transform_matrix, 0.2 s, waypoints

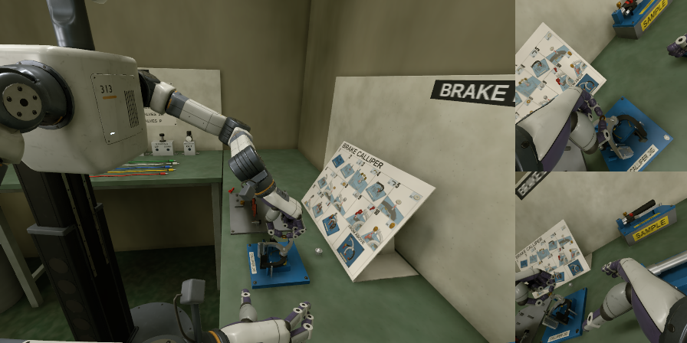R 538 -264 84, 18 91 -36, 98 -20 0, 96, tips 15 -12 123, 21 106 124, 4 106 125, -13 107 122, -28 104 102. L 562 -75 87, 0 0 -100, -100 6 0, 3, tips 18 -34 106, 18 -58 108, 7 -45 65, -10 -42 57, -22 -42 52. Base. Camera 520 -575 474, -6 93 -37, 100 8 2
right matrix: 0.069 0.981 0.183 0.538 0.358 -0.196 0.913 -0.264 0.931 0.002 -0.364 0.084; gripper: 0.096; thumb: 0.015 -0.012 0.123; index: 0.021 0.106 0.124; middle: 0.004 0.106 0.125; ring: -0.013 0.107 0.122; little: -0.028 0.104 0.102
left matrix: -0.061 -0.998 -0.001 0.562 -0.998 0.061 0.004 -0.075 -0.004 0.001 -1.000 0.087; gripper: 0.003; thumb: 0.018 -0.034 0.106; index: 0.018 -0.058 0.108; middle: 0.007 -0.045 0.065; ring: -0.010 -0.042 0.057; little: -0.022 -0.042 0.052
base: 0.000 0.000 0.000

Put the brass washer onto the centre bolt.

left matrix: -0.061 -0.998 0.003 0.564 -0.998 0.061 0.001 -0.080 -0.001 -0.003 -1.000 0.066; gripper: 0.000; thumb: 0.018 -0.037 0.104; index: 0.019 -0.053 0.105; little: -0.021 -0.042 0.052
